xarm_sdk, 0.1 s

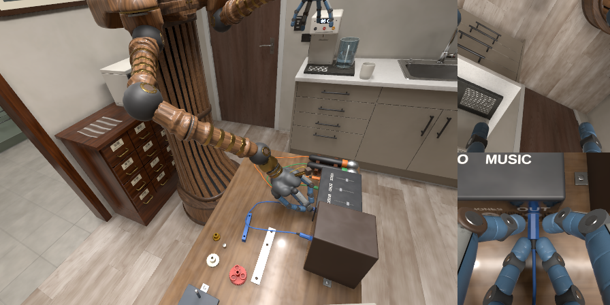R 852 -252 54, 64 16 -75, -34 -82 -47, 23, tips 0 -27 179, 27 0 179, 0 16 182, -16 0 182. L 469 568 528, 0 0 -100, 0 -100 0, 195, tips 0 110 179, 110 0 179, 0 -110 179, -110 0 179. Base. Camera 984 -787 754, -53 56 -63, 77 62 -10
right.set_servo_cartesian([852.2, -251.6, 54.3, -148.2, -27.8, -38.9])
right.set_gripper_position(101)
right.move_thumb(0.0, -27.1, 178.9)
right.move_index(27.2, 0.2, 179.0)
right.move_middle(-0.2, 15.8, 181.9)
right.move_ring(-16.4, 0.5, 182.5)
left.set_servo_cartesian([469.5, 567.7, 527.5, -179.9, 0.1, 0.0])
left.set_gripper_position(850)
left.move_thumb(0.0, 109.8, 178.8)
left.move_index(109.9, 0.0, 178.8)
left.move_middle(0.0, -109.9, 178.8)
left.move_ring(-109.9, 0.0, 178.8)
base.move(0.0, 0.0, 0.0)

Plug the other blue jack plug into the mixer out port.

right.set_servo_cartesian([847.5, -252.3, 52.7, -148.3, -27.7, -38.8])
right.set_gripper_position(29)
right.move_thumb(0.0, -27.2, 179.0)
right.move_index(27.5, 0.3, 179.1)
right.move_middle(-2.2, 7.7, 178.1)
right.move_ring(-7.1, 2.8, 178.3)
left.set_servo_cartesian([470.0, 567.7, 527.4, -180.0, 0.0, 0.0])
base.move(0.4, 0.1, 0.0)
